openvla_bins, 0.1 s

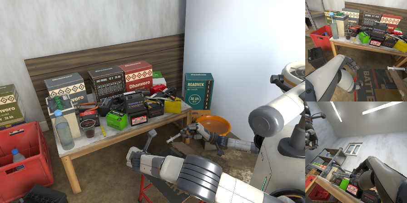R 165 170 1085, -95 16 25, -25 -87 -42, 4, tips 16 34 124, 15 61 126, 6 44 67, -10 42 60, -21 40 54. L -28 240 870, 45 40 80, 81 20 -55, 36, tips 14 -21 124, 24 -72 125, 6 -72 125, -10 -40 66, -22 -39 60. Camera 1107, -3 -86 -51

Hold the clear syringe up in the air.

120 133 120 138 121 122 0 128 128 128 128 128 128 128 128 128 128 128 128 128 128 128 128 128 128 128 128 128 96 128 128 128 128 128 128 128 128 128 128 128 128 128 128 128
